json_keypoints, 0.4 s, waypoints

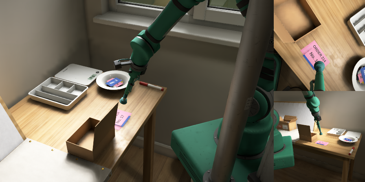R 464 276 107, 29 19 -94, 89 29 34, 40. Camera -465 562 813, 78 -29 -56, -35 -94 0
{"arm": {"points": [429.5, 253.4, 219.3, 437.3, 267.4, 96.7, 491.0, 285.1, 116.8]}}

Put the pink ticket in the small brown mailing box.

{"arm": {"points": [417.3, 255.7, 201.5, 424.3, 270.2, 78.8, 477.8, 288.7, 98.7]}}
